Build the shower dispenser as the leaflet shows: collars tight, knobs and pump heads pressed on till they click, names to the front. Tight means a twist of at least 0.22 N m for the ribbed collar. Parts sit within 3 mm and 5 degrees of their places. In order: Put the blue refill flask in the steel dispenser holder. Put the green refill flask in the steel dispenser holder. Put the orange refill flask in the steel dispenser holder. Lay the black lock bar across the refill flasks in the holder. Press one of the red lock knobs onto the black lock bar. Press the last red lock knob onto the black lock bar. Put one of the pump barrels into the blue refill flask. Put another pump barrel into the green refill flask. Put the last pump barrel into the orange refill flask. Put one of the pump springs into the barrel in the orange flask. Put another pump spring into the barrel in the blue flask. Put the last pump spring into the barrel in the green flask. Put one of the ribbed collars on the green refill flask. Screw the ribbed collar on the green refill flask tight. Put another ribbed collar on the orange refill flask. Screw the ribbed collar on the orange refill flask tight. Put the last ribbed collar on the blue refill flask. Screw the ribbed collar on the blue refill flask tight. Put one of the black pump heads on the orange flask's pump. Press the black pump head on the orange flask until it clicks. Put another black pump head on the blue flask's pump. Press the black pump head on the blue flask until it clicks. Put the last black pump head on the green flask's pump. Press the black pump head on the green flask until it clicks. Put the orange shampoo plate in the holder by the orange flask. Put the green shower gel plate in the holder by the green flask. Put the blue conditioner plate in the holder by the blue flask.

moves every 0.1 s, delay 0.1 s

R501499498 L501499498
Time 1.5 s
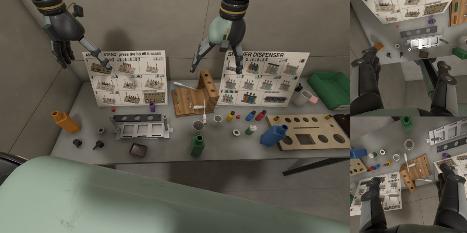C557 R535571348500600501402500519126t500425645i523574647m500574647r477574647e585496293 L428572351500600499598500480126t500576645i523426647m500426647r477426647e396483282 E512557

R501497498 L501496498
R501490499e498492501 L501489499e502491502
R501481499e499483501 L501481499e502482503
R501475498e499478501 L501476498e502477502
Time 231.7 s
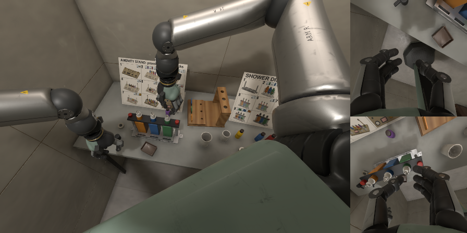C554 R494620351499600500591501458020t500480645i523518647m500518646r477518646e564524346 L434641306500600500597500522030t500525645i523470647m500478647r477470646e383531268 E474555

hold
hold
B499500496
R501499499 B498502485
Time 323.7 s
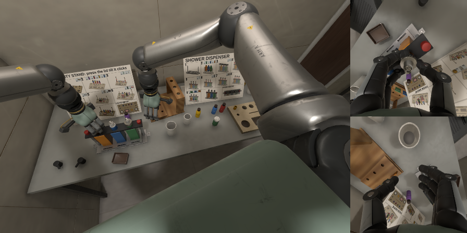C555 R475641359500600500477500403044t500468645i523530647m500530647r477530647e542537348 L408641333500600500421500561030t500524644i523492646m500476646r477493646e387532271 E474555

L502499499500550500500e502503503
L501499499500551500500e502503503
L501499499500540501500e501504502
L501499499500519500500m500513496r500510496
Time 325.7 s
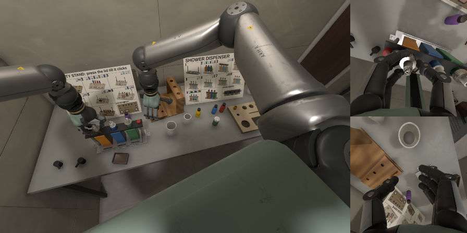C555 R475641359500600500477500403044t500468645i523530647m500530647r477530647e542537348 L409641333500600499591500541031t500524644i523494645m500475646r477496646e388530271 E474555

Li500508497m500517495r500506497
L500498499500501500500t500480492i500510497m500518495r500506497
hold
hold
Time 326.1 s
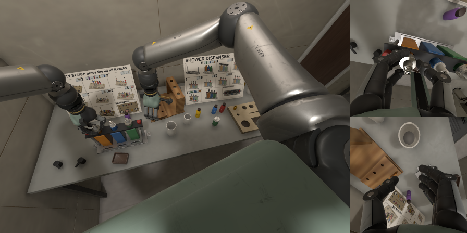C555 R475641359500600500477500403044t500468645i523530647m500530647r477530647e542537348 L409641333500600500592500539031t500524644i523493646m500475646r477496645e388530271 E474555

L501499498500524500500e499507501
L501499498500543500500
L501499498500532500500t500479492i500513494r500502499
Li500517492r500496502
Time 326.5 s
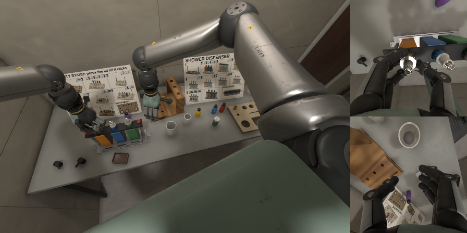C554 R475641359500600500477500403044t500468645i523530647m500530647r477530647e542537348 L409641333500600500600500500031t500523644i523492647m500475647r477504642e388530271 E474555

Li500514493m500519493r500492504
L501499499500502500500
hold
Lt500485495i500510496m500516496r500495504
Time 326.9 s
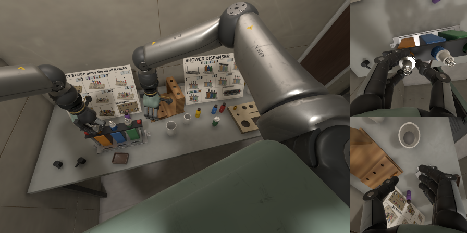C555 R475641359500600500477500403044t500468645i523530647m500530647r477530647e542537348 L409641333500600500600500499031t500522644i523493646m500474647r477503642e388530272 E474555

Lt500495499i500503499m500506499r500498501
Lt500501500i500499500m500500501r500499500
Lm500499500
Lt500501499i500500499r500498500
Li500500499m500500499r500497500
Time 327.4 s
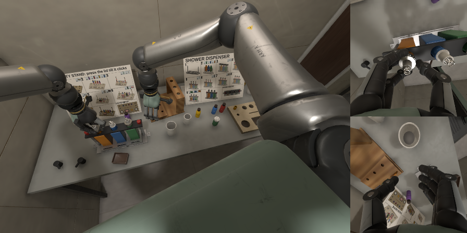C555 R475641359500600500477500403044t500468645i523530647m500530647r477530647e542537348 L409641333500600500600500498035t500524644i523490647m500472647r477503642e388530272 E474555

Lt500503500i500498499m500498499r500495501
Lt500507500i500492499m500494499r500487502
Lt500511501i500484499m500490499r500478504
Li500481499m500491499r500469504
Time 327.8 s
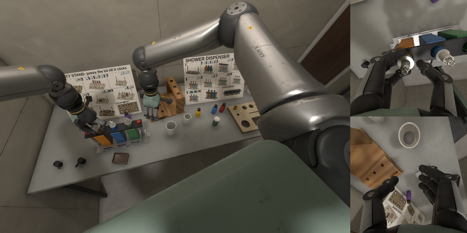C555 R475641359500600500477500403044t500468645i523530647m500530647r477530647e542537348 L409641333500600500600500497046t500530644i523483646m500465646r477497641e388530272 E474555

Lt500505501i500480499m500495500r500461504
Li500482499m500500501r500461504
Lt500499500i500494500m500503500r500482502
Lt500498500i500503501m500504500r500503501
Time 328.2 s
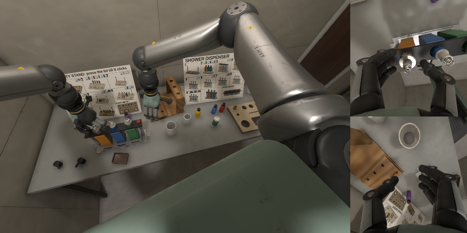C554 R475641359500600500477500403044t500468645i523530647m500530647r477530647e542537348 L409641333500600500600500497055t500534645i523463645m500462647r477460645e388530272 E474555

Lt500497500i500506501m500504500r500509501
Li500505501m500503500r500509501
Lm500503500r500505500
L501497499m500503500r500502500
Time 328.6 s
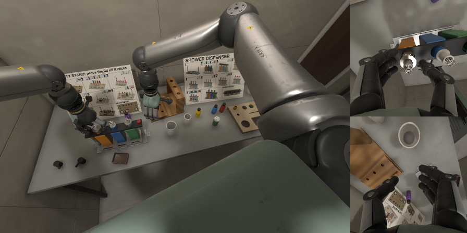C554 R475641359500600500477500403044t500468645i523530647m500530647r477530647e542537348 L409641333500600500600500497049t500532645i523469646m500466647r477470647e388530271 E474555

L500488499i500501500m500503500
L500476499m500503500
L501465499m500503500
L501460498m500502500
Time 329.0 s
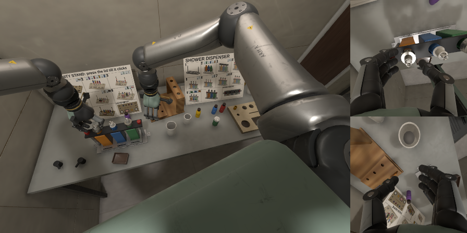C555 R475641359500600500477500403044t500468645i523530647m500530647r477530647e542537348 L409632333500600500600500497045t500532645i523470647m500469647r477470647e388524269 E474555

L501465499
L501475499
L501487499
hold
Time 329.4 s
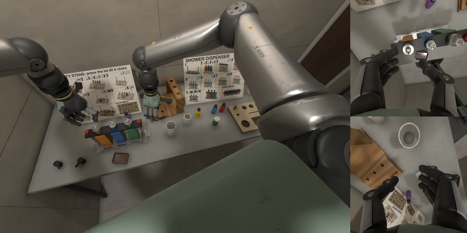C554 R475641359500600500477500403044t500468645i523530647m500530647r477530647e542537348 L409621333500600500600500497044t500532645i523470647m500470647r477470647e388518267 E474555

hold
hold
hold
B499496501
B497490503
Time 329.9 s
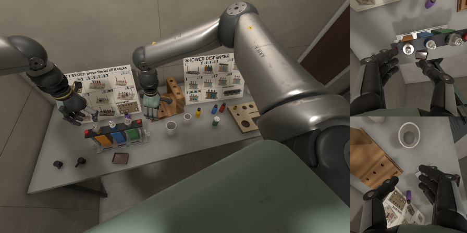C554 R475641359500600500477500403044t500468645i523530647m500530647r477530647e542537348 L409621333500600500600500497044t500532645i523470647m500470647r477470647e389518267 E474555

B495482506
B493475509
B492468511
B490461513
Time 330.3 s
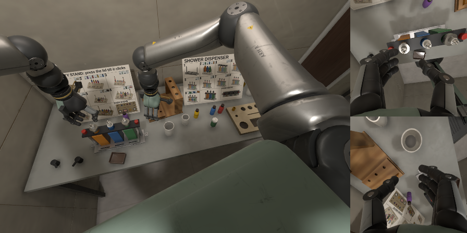C554 R476641359500600500477500403044t500468645i523530647m500530647r477530647e544537349 L409621333500600500600500497044t500532645i523470647m500470647r477470647e391518267 E474555

B488455515
B487450517
B486445519
B485441520
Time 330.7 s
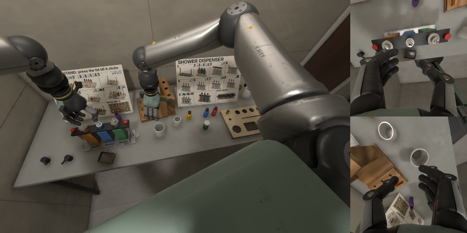C554 R476641359500600500477500403044t500468645i523530647m500530647r477530647e545537349 L409621333500600500600500497044t500532645i523470647m500470647r477470647e391518267 E474555

B484437521
B483434522
B483432522
B482431523
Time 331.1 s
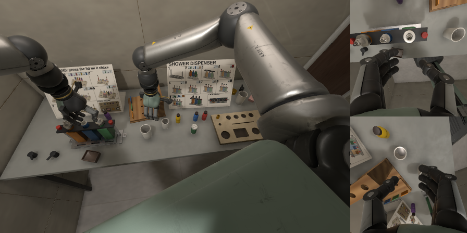C554 R475641359500600500477500403044t500468645i523530647m500530647r477530647e545537349 L409621333500600500600500497044t500532645i523470647m500470647r477470647e392518267 E474555

B482431524
B483432523
B484434522
B483435522
